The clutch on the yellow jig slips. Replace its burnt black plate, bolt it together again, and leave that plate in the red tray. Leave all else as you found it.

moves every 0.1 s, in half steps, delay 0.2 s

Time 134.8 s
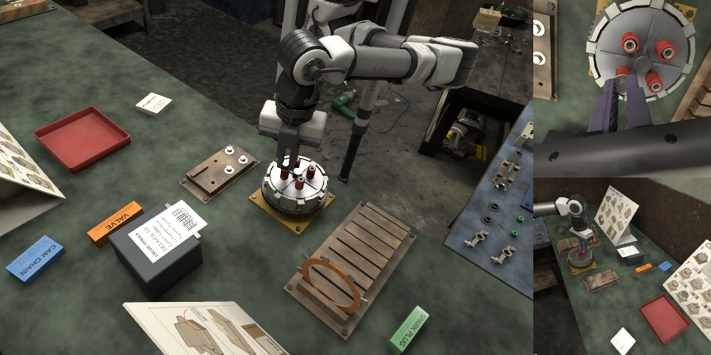C547 R518626372500600501598500483011e597586410

R500498500500384500500
R500498500500382500500e496456517
R500498500500382500500e497464514
R500498500500382500500e497490503
R500498500500384500500e499502498
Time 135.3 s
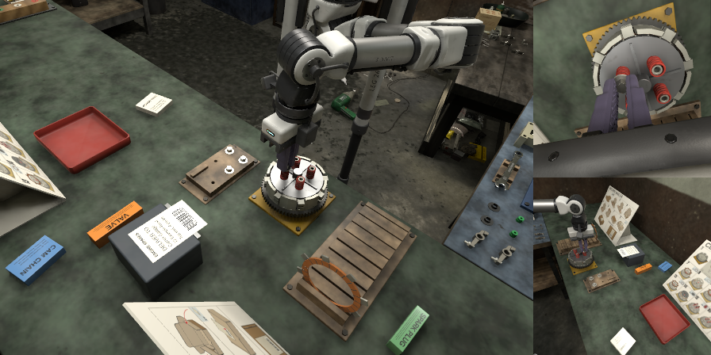C547 R518626372500600500564500577011e597577413

R500498500500384500500e499508496
R500498500500384500500
R500498500500382500500e499504498
R500498500500382500500
R500496500500384500500e499502498
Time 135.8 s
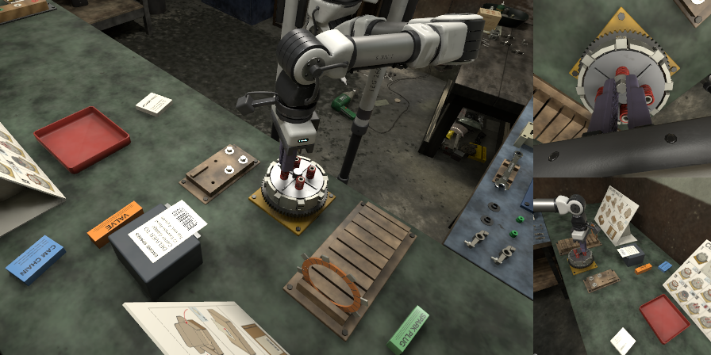C547 R518626372500600500467500594011e597575414

R500496500500384500500e502502499
R500496500500382500500e500498500
R500496500500382500500e500500500
R498496501500382500500
R498496501500384500500e500502500
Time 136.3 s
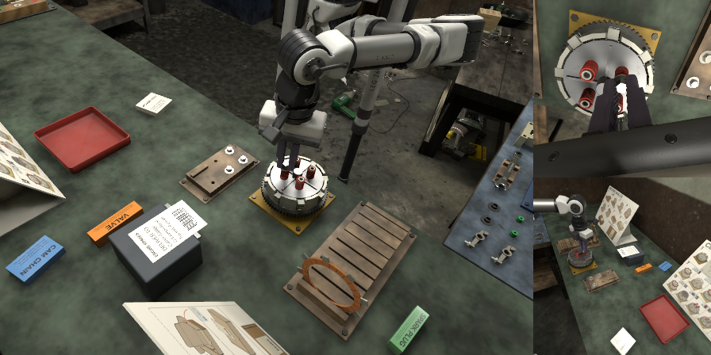C547 R518626372500600500402500518011e597575414

R500496500500384500500e500500500
R500496500500384500500e502504499
R500496500500382500500e501496502
R500496500500382500500
R500496500500390500500e496472512
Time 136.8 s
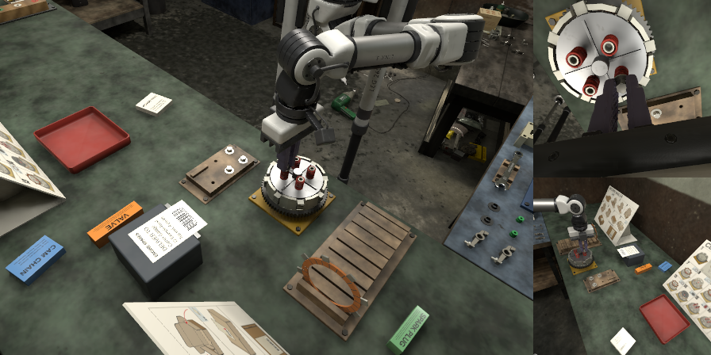C547 R518626372500600501435501424011e597575414

R501500502500428500500e498488505
R500502500500468500500e501506497
hold
hold
hold
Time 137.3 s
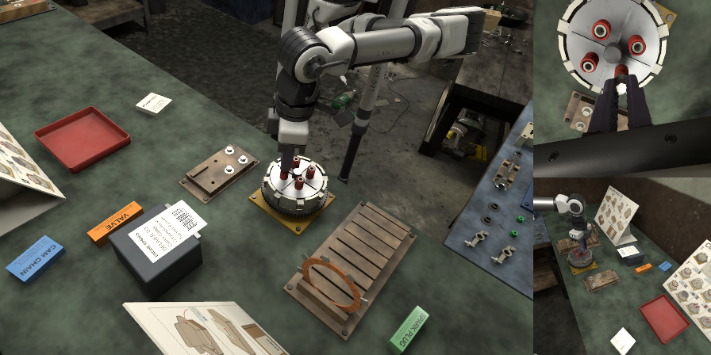C547 R518625372500600500494500400011e596573415

R501488502
R499476503500506500500
R487470510500540500500
R472472517500578500500
R464480523500606500500e477526475
R460488524500616500500e476532471
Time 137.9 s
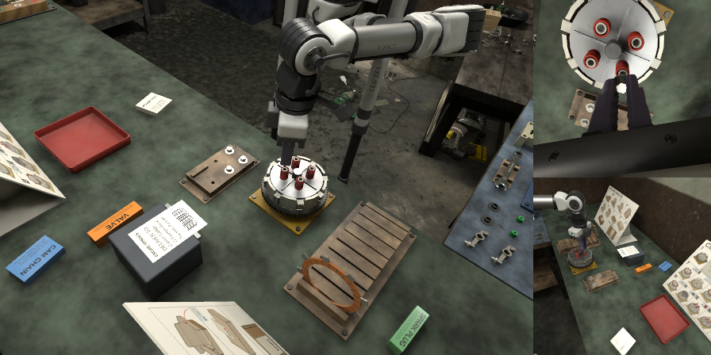C547 R517622373500600500484500401011e596572415

R461496526500622500500e474534472
R459500527500622500500e470532473
R459500527500622500500
R459500527500622500500e470506484
R459500527500622500500e472498487
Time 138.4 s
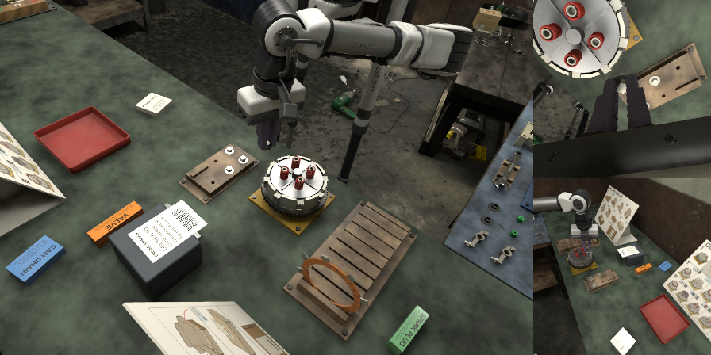C547 R507619379500600500407500463011e589579408

R459502527498622501500e468508484
R459504527501624502500e470502488
R458508525500624500500e468502489
R459510527500622500500e468502489
R459518527500622500500e468504489
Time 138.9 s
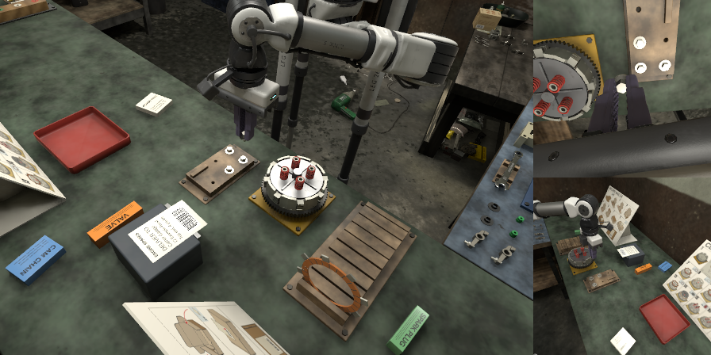C547 R496619386500600500425500566011e581581404

R458528525501622502500e468518484
R458542525501622502500e471522486
R462568523500612500500e475526486
R469588521498596501500e480538486
R482586514500562500500
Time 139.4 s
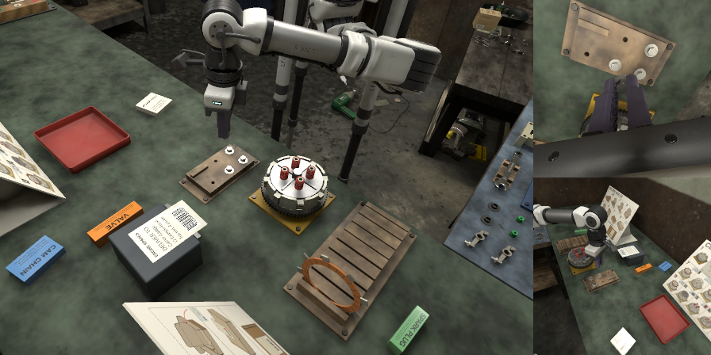C547 R485625392500600501524499597011e573584401

R491570505501530502500
R496538501
hold
hold
hold
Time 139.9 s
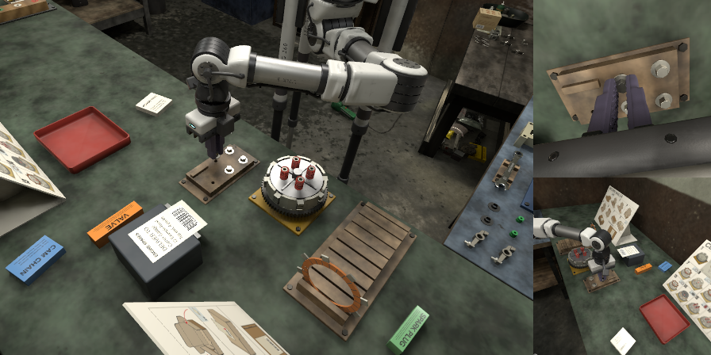C547 R480643395500600501567500574011e570593398

R502500499
R502502499499500498500
R499504498
R497508499
R500510500
R500510500
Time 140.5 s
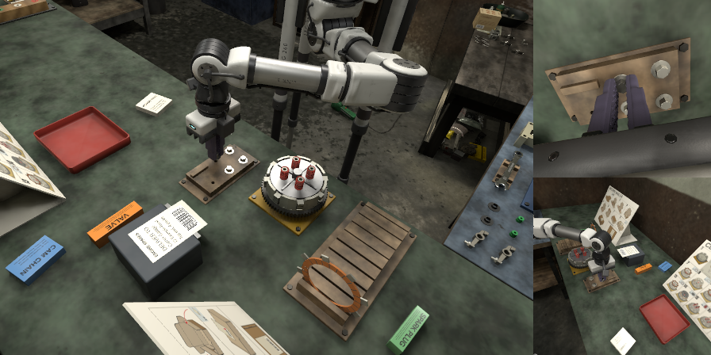C547 R481644395500600500567500574011e570593398

R500510500
R500510500
R500508500500500500511
hold
R500502500
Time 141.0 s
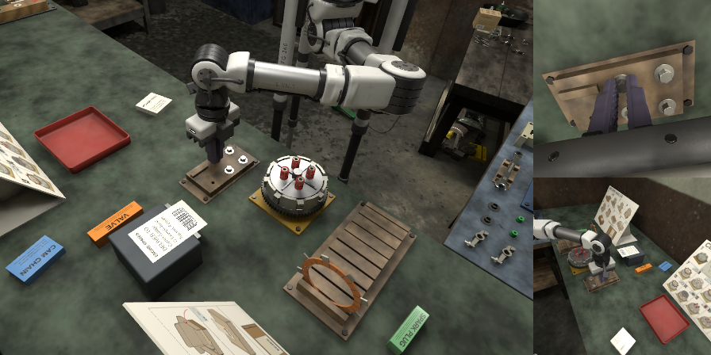C547 R480647395500600500567500574011e570594398

hold
hold
hold
hold
hold
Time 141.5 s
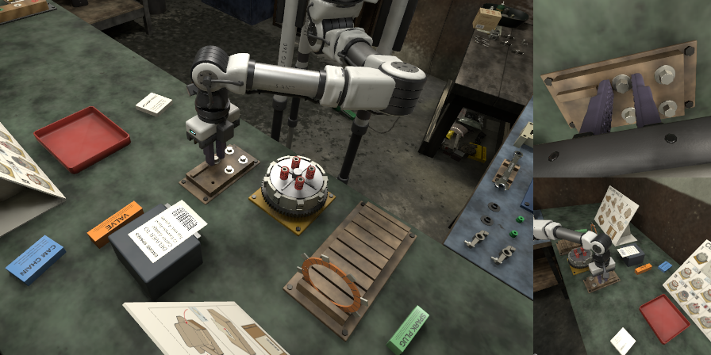C547 R480647395500600500567500574022e570594398

R500490500
R502474499
R506444498
R512418493500500500504
R533408479
R553416464
R575438449500498500500
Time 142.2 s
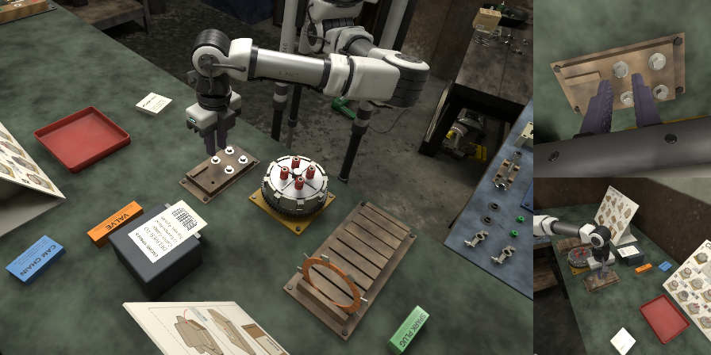C547 R482637395500600500567500574022e571589399

R587462443e571466533
R595484435500496500500e574474536
R597494434
R597502434
R595504435500498500500
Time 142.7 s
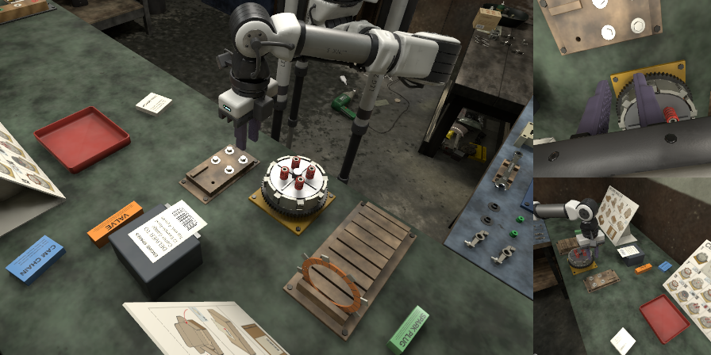C547 R501622382500600500566500575026e586581406

R587512443
R572522453499498498500
R541532473499498498500
R513532490
R500520500
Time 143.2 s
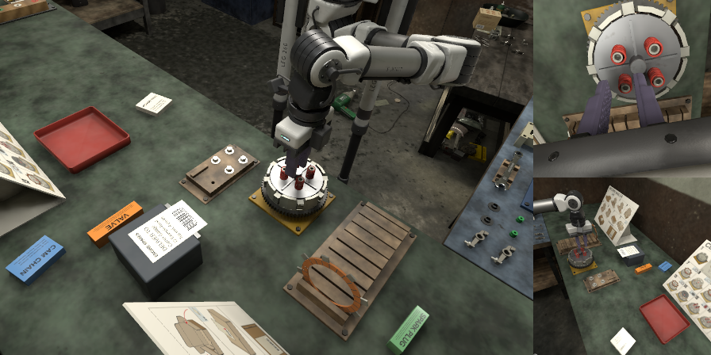C547 R524625367500600501564500577026e599586411

R500508500
hold
R500500500500500500474
hold
hold
hold
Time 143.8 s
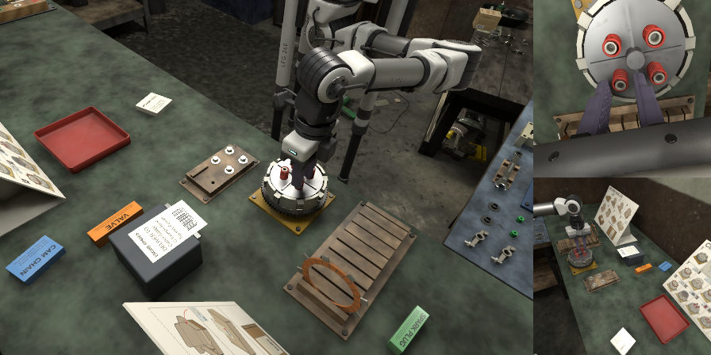C547 R526629365500600500564500577026e601588412

hold
hold
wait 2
R500468500
R495438504
R476436520
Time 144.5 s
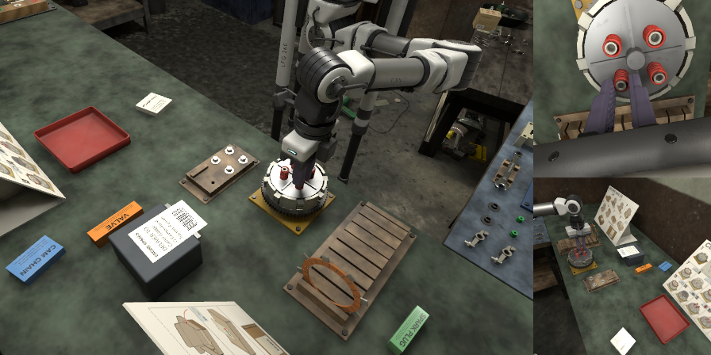C547 R526629365500600500564500577016e601588412

R451458540
R432480557
R418492566
R414500570
R415506569
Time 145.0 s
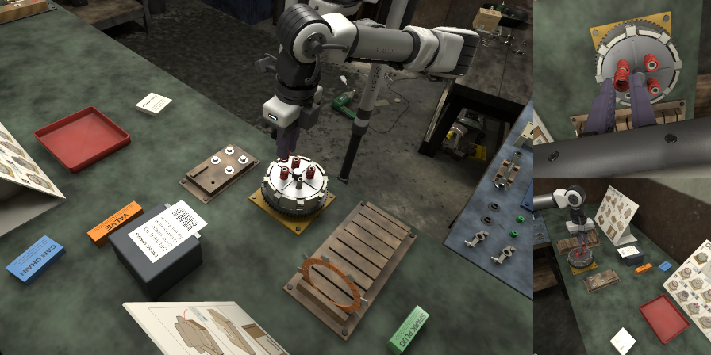C547 R515617374500600500564500577016e595581411

R419522568
R424540564
R437564553
R452582538
R472586522
